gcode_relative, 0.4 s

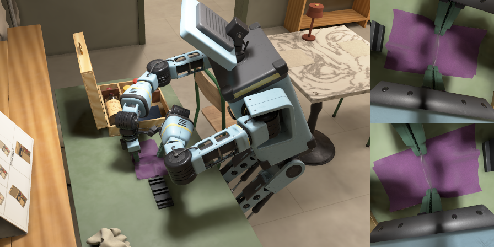R 514 60 15, -15 -1 -99, -12 99 1, 2. L 415 46 16, 38 5 -93, 12 -99 0, 2. Base. Camera 546 1307 1192, -14 -77 -62, -99 16 3

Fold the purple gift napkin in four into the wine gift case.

T1 G91 G1 X0.4 Y-3.0 Z0.1 A0.0 B0.0 C0.0 S2.2
T2 G91 G1 X1.2 Y-1.3 Z0.0 A0.0 B0.0 C0.0 S1.4
